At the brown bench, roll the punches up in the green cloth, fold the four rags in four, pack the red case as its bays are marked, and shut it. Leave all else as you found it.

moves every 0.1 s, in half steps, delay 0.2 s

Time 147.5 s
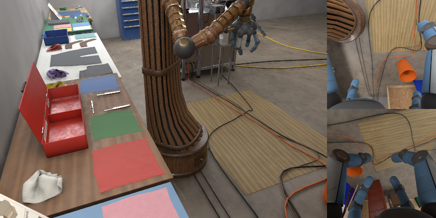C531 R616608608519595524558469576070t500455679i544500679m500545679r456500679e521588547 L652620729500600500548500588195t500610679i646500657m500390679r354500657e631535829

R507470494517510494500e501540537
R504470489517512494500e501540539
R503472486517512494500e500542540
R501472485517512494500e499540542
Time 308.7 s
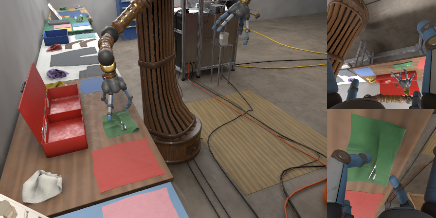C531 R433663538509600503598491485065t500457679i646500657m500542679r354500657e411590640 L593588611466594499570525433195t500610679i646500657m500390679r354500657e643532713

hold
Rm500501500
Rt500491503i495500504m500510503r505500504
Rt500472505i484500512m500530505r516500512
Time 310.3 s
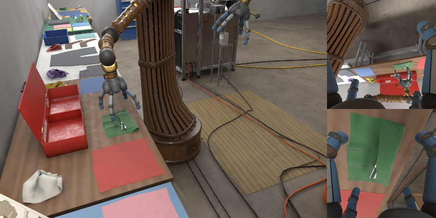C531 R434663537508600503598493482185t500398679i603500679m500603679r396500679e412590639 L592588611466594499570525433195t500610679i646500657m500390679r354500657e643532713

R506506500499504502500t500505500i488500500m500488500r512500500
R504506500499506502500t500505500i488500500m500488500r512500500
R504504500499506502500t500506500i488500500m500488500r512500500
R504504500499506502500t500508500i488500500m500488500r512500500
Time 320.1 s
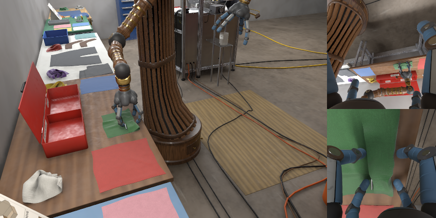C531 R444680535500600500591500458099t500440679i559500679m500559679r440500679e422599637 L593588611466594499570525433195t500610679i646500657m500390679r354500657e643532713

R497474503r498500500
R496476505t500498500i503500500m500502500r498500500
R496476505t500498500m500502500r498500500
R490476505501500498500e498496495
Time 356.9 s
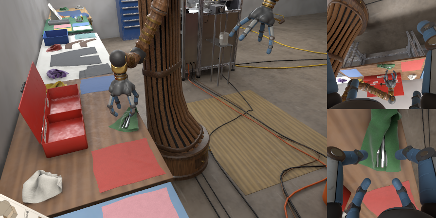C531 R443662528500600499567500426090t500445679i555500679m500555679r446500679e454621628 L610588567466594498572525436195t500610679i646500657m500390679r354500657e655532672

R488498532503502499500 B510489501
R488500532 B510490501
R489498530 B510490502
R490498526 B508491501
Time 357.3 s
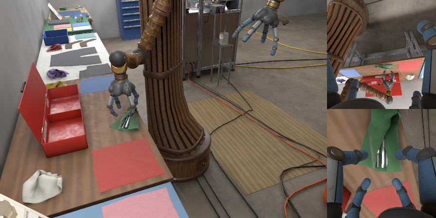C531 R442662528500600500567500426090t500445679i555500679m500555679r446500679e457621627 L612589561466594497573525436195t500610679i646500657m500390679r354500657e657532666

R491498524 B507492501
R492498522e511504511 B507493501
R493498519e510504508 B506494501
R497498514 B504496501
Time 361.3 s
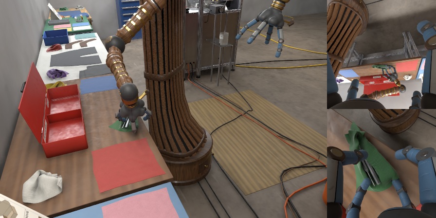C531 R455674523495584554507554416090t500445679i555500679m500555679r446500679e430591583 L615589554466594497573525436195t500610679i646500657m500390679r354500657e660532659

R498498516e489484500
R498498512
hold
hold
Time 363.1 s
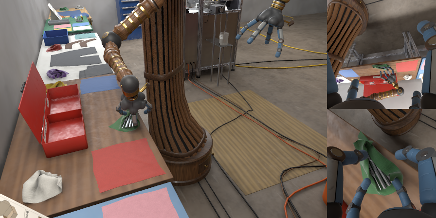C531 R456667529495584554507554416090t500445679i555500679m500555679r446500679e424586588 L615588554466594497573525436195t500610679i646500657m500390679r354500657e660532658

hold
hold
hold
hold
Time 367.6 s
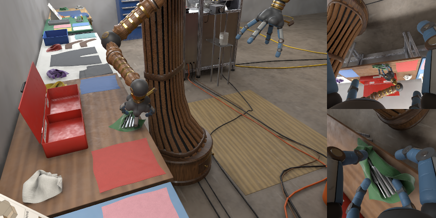C531 R457673535483582555493555417090t500445679i555500679m500555679r446500679e424585586 L615588554466594497573525436195t500610679i646500657m500390679r354500657e660532658

R500498528
R501498526
R501498526
R502498524
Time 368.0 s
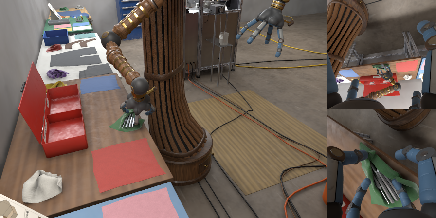C531 R457674540483582555494555416090t500445679i555500679m500555679r446500679e423586590 L615588554466594497573525436195t500610679i646500657m500390679r354500657e660532658

R499500525
R499500525
R499498525
R499492521
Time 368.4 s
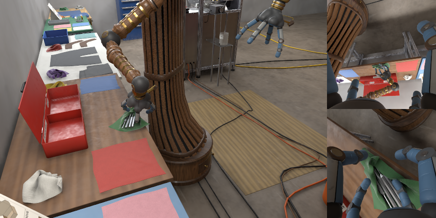C531 R457674545483582555494555417090t500445679i555500679m500555679r446500679e422586594 L615588554466594497573525436195t500610679i646500657m500390679r354500657e660532658

R500486513
R500486511
R500486511
R500484511
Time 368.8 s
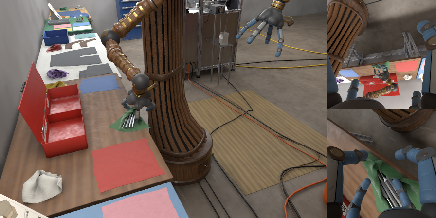C531 R457672549483582555494555416090t500445679i555500679m500555679r446500679e421585598 L615588554466594497573525436195t500610679i646500657m500390679r354500657e660532658

R500486511
R508492514
R515496516
R519498518
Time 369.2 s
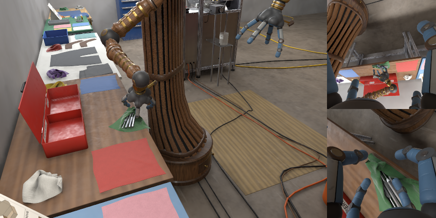C531 R458670551483582555493555417090t500445679i555500679m500555679r446500679e420585600 L615588554466594497573525436195t500610679i646500657m500390679r354500657e660532658

R517500517
R516502514
R515504512
R515506510
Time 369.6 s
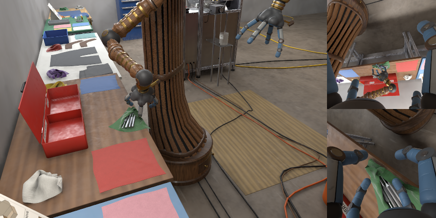C531 R462670554483582555494555417090t500445679i555500679m500555679r446500679e420586601 L615588554466594497573525436195t500610679i646500657m500390679r354500657e660532658

R517506511
R517506513
R513506511
R508504507
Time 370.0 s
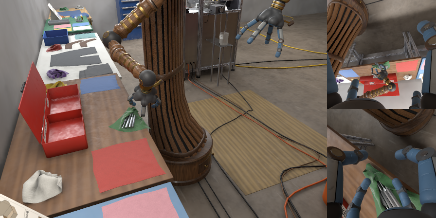C531 R466671556483582555494555417090t500445679i555500679m500555679r446500679e422588602 L615588554466594497573525436195t500610679i646500657m500390679r354500657e660532658

hold
hold
hold
R497488486
R495478468
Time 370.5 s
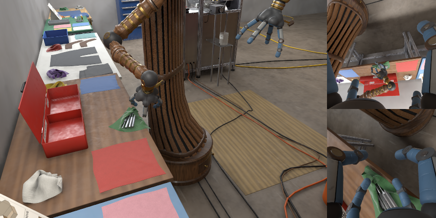C531 R467672557483582555494555417090t500445679i555500679m500555679r446500679e423589602 L615588554466594497573525436195t500610679i646500657m500390679r354500657e660532658

R494476459e501490458
R491478460
R483488466
R474502471
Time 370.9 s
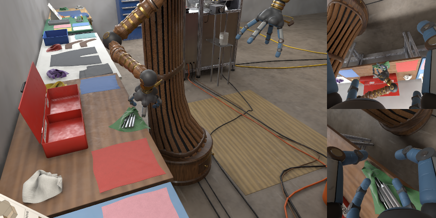C531 R466669550484582555494555417090t500445679i555500679m500555679r446500679e423588597 L615588554466594497573525436195t500610679i646500657m500390679r354500657e660532658

R471506474
R472508477
R481514489
R492518499
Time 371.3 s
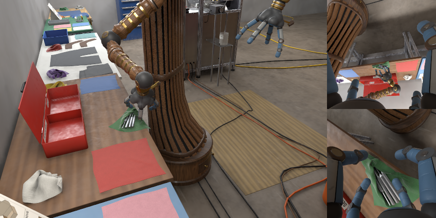C531 R462668543484582555494555417090t500445679i555500679m500555679r446500679e422586592 L615588554466594497573525436195t500610679i646500657m500390679r354500657e660532658

R498520506
R497520507
R496512516
R498504523
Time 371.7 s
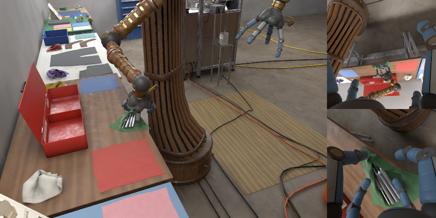C531 R459672541484582555494555417090t500445679i555500679m500555679r446500679e423586591 L615588554466594497573525436195t500610679i646500657m500390679r354500657e660532658

R497498526
R497498526
R497498526
R497498526
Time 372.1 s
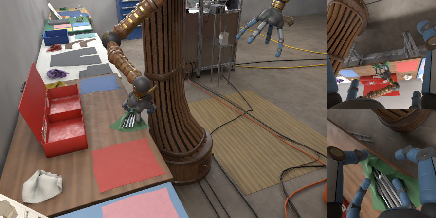C531 R459674545484582555494555417090t500445679i555500679m500555679r446500679e422587595 L615588554466594497573525436195t500610679i646500657m500390679r354500657e660532658

R497498526
R497500526
R498500527
R497498526
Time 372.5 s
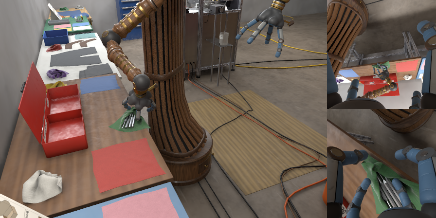C531 R458674550483582555494555416090t500445679i555500679m500555679r446500679e421586600 L615588554466594497573525436195t500610679i646500657m500390679r354500657e660532658

R497498526
R497498526
R496492522
R496486518
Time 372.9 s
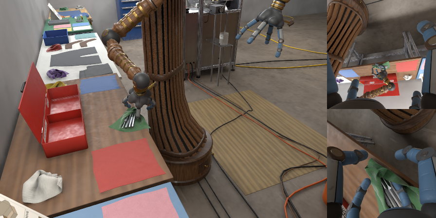C531 R458674556483582555494555417090t500445679i555500679m500555679r446500679e420586604 L615588554466594497573525436195t500610679i646500657m500390679r354500657e660532658

R494484515
R494484515
R497484514
R499484515
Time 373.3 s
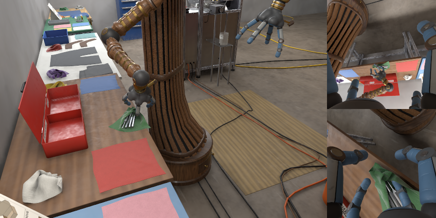C531 R457672559483582555494555416090t500445679i555500679m500555679r446500679e419584608 L615588554466594497573525436195t500610679i646500657m500390679r354500657e660532658

R502490518
R509496521
R514498520
R515500518
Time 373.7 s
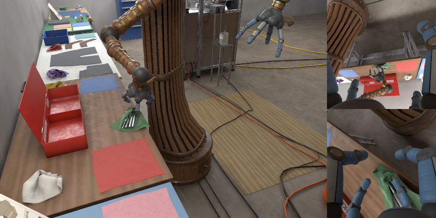C531 R457669562484582555494555417090t500445679i555500679m500555679r446500679e418583611 L615588554466594497573525436195t500610679i646500657m500390679r354500657e660532658

R515504516e503504497
R518508515
R517508513
R517508513
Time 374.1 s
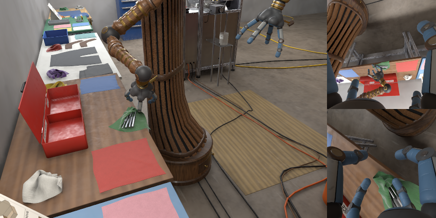C531 R460669566483582555494555417090t500445679i555500679m500555679r446500679e418584612 L615588554466594497573525436195t500610679i646500657m500390679r354500657e660532658

R517510513
R515510512
R508504507
R502500505
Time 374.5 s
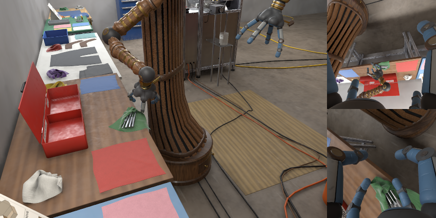C531 R464672568483582555494555417090t500445679i555500679m500555679r446500679e419586613 L615588554466594497573525436195t500610679i646500657m500390679r354500657e660532658

hold
hold
R504482484
R510464467
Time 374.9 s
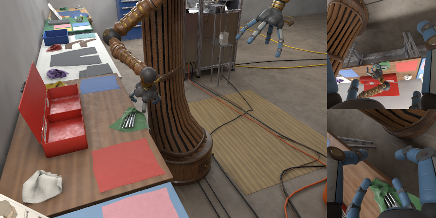C531 R465673569483582555494555417090t500445679i555500679m500555679r446500679e420587613 L615588554466594497573525436195t500610679i646500657m500390679r354500657e660532658

R512458462
R510462463500498500500e502496456
R501478468497486503500e496486454
R490496475494474504500e491478456
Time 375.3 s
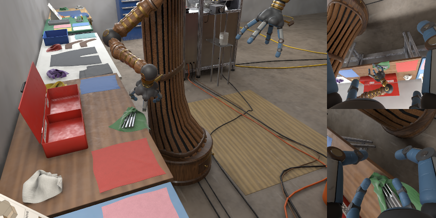C531 R467666562484582555494555417090t500445679i555500679m500555679r446500679e420587608 L615589554466594497573525436195t500610679i646500657m500390679r354500657e660532658

R484504479492468505500t500503499i495500499m500495499r505500499
R482504478492468505500t500501500i499500500m500499500r501500500
R482504478492468505500t500503499i496500499m500496499r504500499
R484504479492468505500t500499501i501500501m500501501r499500501
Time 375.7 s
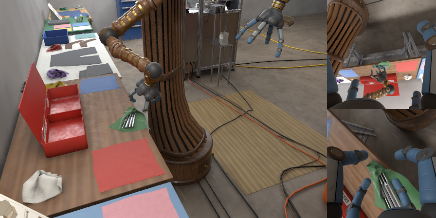C531 R465665556471583547508551415086t500447678i553500678m500553678r448500678e419583600 L615588554466594497573525436195t500610679i646500657m500390679r354500657e660532658

R484504479492468505500t500500501
R482502478492468505500t500499501m500501501r499500501
R482502478490468503500t500501500
R484504479490468503500i499500500
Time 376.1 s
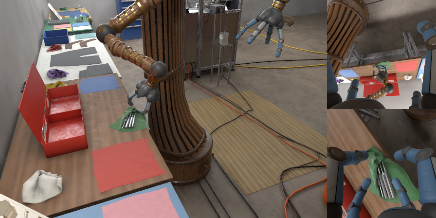C531 R461666550457584534527547416087t500447679i553500679m500553679r447500679e416577593 L615588554466594497573525436195t500610679i646500657m500390679r354500657e660532658

R482504478492468505500e495488492
R482504478492468505500t500501500m500498500r502500500e500502506
R482504480492468505500i499500500m500499500r501500500e498504516
R482504480492468505500e497504518
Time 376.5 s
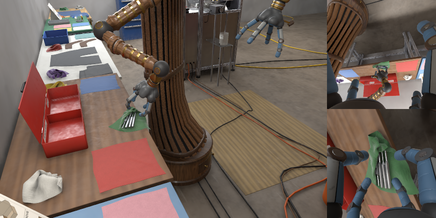C531 R457667544448584517546543422086t500447679i553500679m500553679r447500679e414572590 L615589554466594497573525436195t500610679i646500657m500390679r354500657e660532658

R484504479490468505500e495504524
R484504481492470505500e496506528
R487510489494480504500e504514525
R493520495e509524521
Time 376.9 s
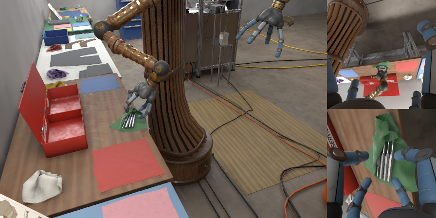C531 R453668539444583501560541431084t500448679i552500679m500552679r448500679e413572594 L615589554466594497573525436195t500610679i646500657m500390679r354500657e660532658

R498524499e513530518
R498522499e513528516
R498522499e513528516
R498520499e513526516
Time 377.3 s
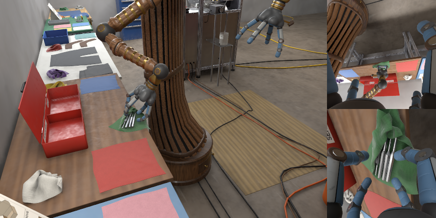C531 R452673536443582494565541436084t500448679i552500679m500552679r448500679e415577599 L615589554466594497573525436195t500610679i646500657m500390679r354500657e660532658

R494512500500498500500e508518518
R489502500500496500500e503510520
R490498498498494499500e501506520
R490498498498492499500e501506520
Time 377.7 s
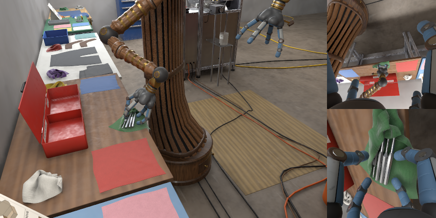C531 R451676535443582494566541437084t500448679i552500679m500552679r448500679e417582603 L615588554466594497573525436195t500610679i646500657m500390679r354500657e660532658

R490498498500494500500e502508518
R490498498500494500500e504508518
R488498498500494500500e504506518
R488498498500494500500e504506518
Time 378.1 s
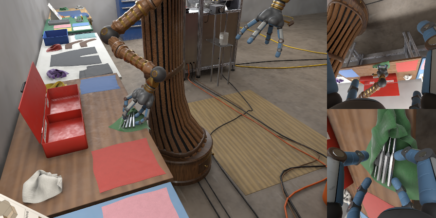C531 R449676534443582491569541440084t500448679i553500679m500552679r448500679e418583608 L615588554466594497573525436195t500610679i646500657m500390679r354500657e660532658

R488498498498494499500i498500500e504508518
R488498498497494501500e504508518
R488498498499494502500i498499499e504508517
R490500498500494500500e504506517
